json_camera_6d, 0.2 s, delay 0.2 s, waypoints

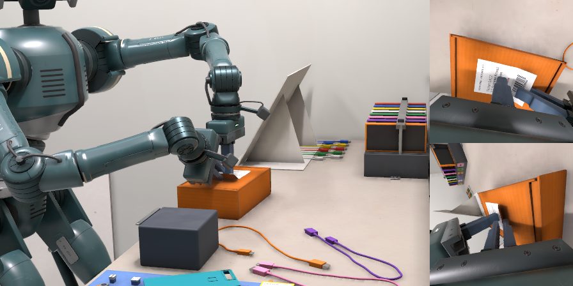R 7 66 1497, 36 38 85, -19 92 -33, 9. L 30 63 1539, 3 98 18, -39 18 -90, 0. Base. Camera 432, -3 -98 -19
{"right": {"position": [0.007, 0.066, 1.497], "rotation": [0.913, 0.047, -0.406, -0.195, 0.923, -0.331], "gripper": 0.009}, "left": {"position": [0.030, 0.063, 1.539], "rotation": [0.920, 0.040, -0.391, -0.392, 0.178, -0.903], "gripper": 0.000}, "base": [0.000, 0.000, 0.000]}

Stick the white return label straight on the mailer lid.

{"right": {"position": [-0.020, 0.061, 1.446], "rotation": [0.913, 0.052, -0.404, -0.198, 0.923, -0.329], "gripper": 0.014}, "left": {"position": [0.030, 0.067, 1.539], "rotation": [0.918, 0.044, -0.393, -0.395, 0.176, -0.902], "gripper": 0.000}, "base": [0.000, 0.000, 0.000]}
